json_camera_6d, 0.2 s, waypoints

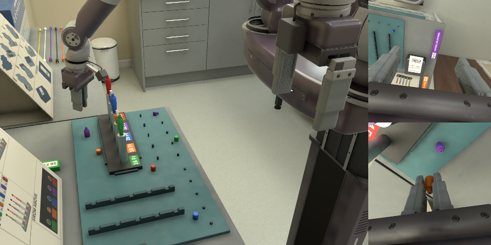R -318 -55 1089, -12 82 56, -30 51 -80, 16. L 162 -29 492, -1 85 53, 30 51 -81, 94. Base. Camera 644, 1 -84 -54
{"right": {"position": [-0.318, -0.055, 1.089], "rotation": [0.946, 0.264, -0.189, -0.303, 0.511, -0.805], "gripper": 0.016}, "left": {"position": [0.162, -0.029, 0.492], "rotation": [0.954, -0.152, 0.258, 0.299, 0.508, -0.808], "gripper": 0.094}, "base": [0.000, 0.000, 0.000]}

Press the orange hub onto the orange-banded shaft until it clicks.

{"right": {"position": [-0.292, -0.081, 1.045], "rotation": [0.965, 0.220, -0.139, -0.237, 0.521, -0.820], "gripper": 0.000}, "left": {"position": [0.163, -0.029, 0.492], "rotation": [0.954, -0.150, 0.259, 0.299, 0.509, -0.807], "gripper": 0.094}, "base": [0.000, 0.000, 0.000]}
